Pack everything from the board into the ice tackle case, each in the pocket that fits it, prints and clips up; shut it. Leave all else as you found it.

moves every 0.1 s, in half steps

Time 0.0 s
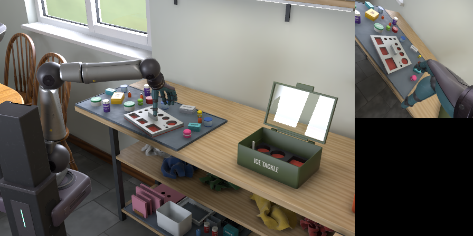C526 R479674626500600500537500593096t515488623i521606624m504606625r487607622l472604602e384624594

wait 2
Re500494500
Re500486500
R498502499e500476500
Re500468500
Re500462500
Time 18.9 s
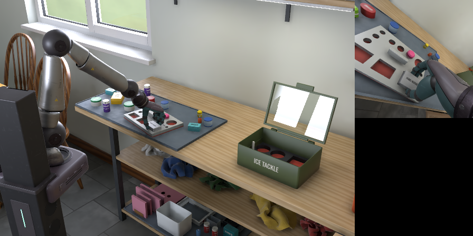C526 R468709658500600499582500558041t516518625i524574625m507574626r490543556l478541551e390599606

R499494498t499495500i500505500m500506500
R499486498i500505500m500506500r500500503l500500503
R501472498t500498500m500504500r500499504l500499503
R504460499500506500500t500496500i500505500m500504500r500498507l501498506
R521454500496520501500t500493500i500508500m500507500r500499504
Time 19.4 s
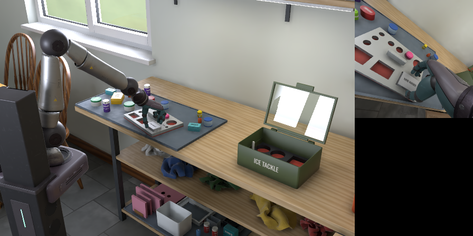C526 R468705657500600499582500557052t515513625i524580625m507581626r490541560l478540554e388598605

R543454502492538500500r500501504l500500503
R582460503488554499500r500500502l500500502
R619468505487564496500r500500502l500500502
R649480503487570496500
R661490505487570496500r500499501
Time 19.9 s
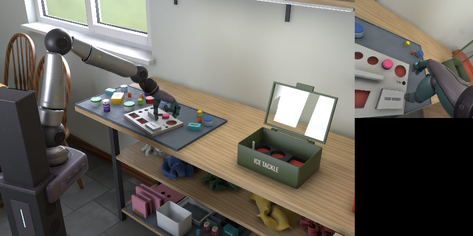C526 R485698658499600492597503525065t515507625i524587625m507587626r490541565l478539559e390602620

R653502504487568496500r500499501
R634512503487564496500
R599524502489556495500r500500501
R568532501491548495500
R537534500495534496500
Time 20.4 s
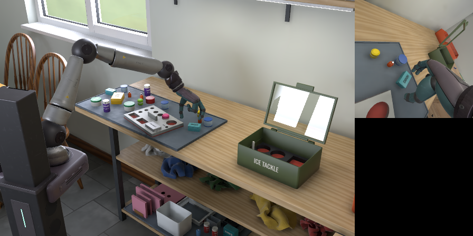C526 R511700658496599484598501481065t515507625i524587625m507587626r490540566l478539559e406619643

R517530499496520499500
R505520497
R501510498
hold
hold
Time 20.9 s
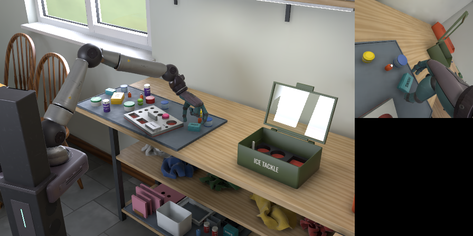C526 R514705658495598483596500472065t515507625i524587625m507587626r490540566l478539559e409624648

hold
R498516499i499499500m500499500
R500530500t500505500i499497500m500497499r500500498l500500499
R500538500t500499500i500499500m500499500r499500500l501500500
R500530500t500504500i500497500m500497500r500500499
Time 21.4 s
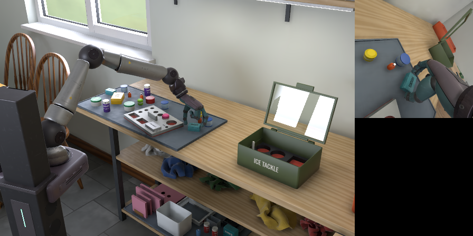C526 R514709659495598483596500472062t515508625i524585625m507585625r490540565l479539559e409625649

R499518498i500496500m500495500r500500501l500500501
R499508498i500495500
R498504499t500503500i500495500m500495500
Rt500503500i500495500m500495500
R498500499i500495500m500495500
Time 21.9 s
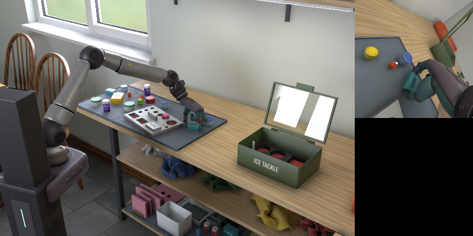C526 R514711659495598483596500472052t515511625i524579625m506578625r490540566l478539560e410626650

R499496498t500499500i500495500m499500500
R499492498t500503500i500499500m500499500
R499486498t500509499i500498499m500498499r500500498l501500498
R496470499501504498500t501514498i500497499m500495498r500500497
R487454502501510496500t501512499m500495499l501501497
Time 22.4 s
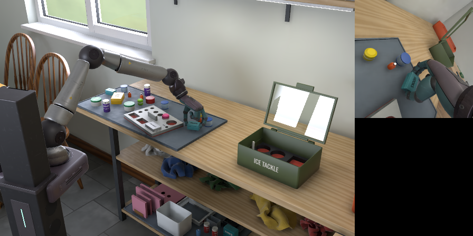C526 R514709658495598483596500471050t515513624i524578625m506578625r490540564l479539558e409626649

R454438510502524492500t501512499i499493500m500492499r500500497l501500497
R417434520503536490500r500500497
R377442529503542488500l500500498
R357456536503544488500r500500497l500500498
R350472536503540490500
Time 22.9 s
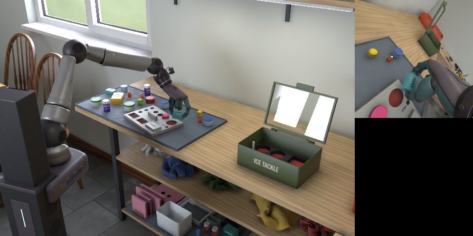C526 R497698663498599486587495451049t515513625i524577626m506577625r490540561l479540555e393620651

R353482535502536492500m500494499r500501497l500501498
R353490533502534492500
R353496535502534492500
R360504532502534492500r499501498l500501498
R377512529502534492500
